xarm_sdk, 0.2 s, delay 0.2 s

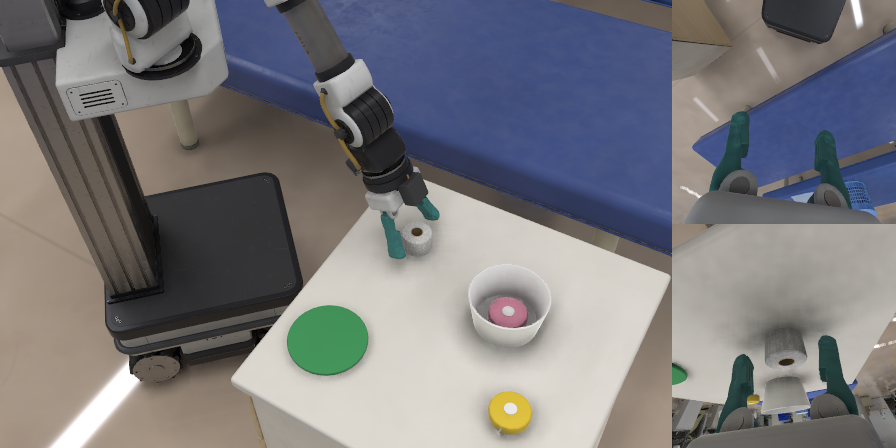R 368 -548 30, 27 -31 -91, 76 65 0, 72. L 402 -22 154, 0 0 -100, 0 100 0, 72. Camera 166 -1261 887, 9 66 -75, 97 -21 -7
right.set_servo_cartesian([368.4, -548.0, 29.6, 179.9, 24.1, 130.4])
right.set_gripper_position(848)
left.set_servo_cartesian([401.9, -21.7, 153.8, 179.9, -0.1, -180.0])
left.set_gripper_position(850)

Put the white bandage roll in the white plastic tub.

right.set_servo_cartesian([368.3, -548.6, 25.9, 179.9, 24.2, 130.4])
right.set_gripper_position(376)
left.set_servo_cartesian([401.9, -21.7, 153.7, 180.0, 0.0, -180.0])
